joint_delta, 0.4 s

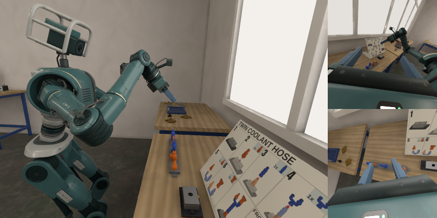R joints 66 58 -32 116 -111 91 46, 510 -272 345, 68 19 -71, 5 -98 -21, 51. L joints 48 30 3 121 -81 78 -6, 409 130 461, 30 -95 -7, -95 -30 4, 110. Torso joints 383. Base. Camera 285 -912 455, 28 93 -24, 96 -28 3

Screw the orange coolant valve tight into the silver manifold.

R509401391354488602538500
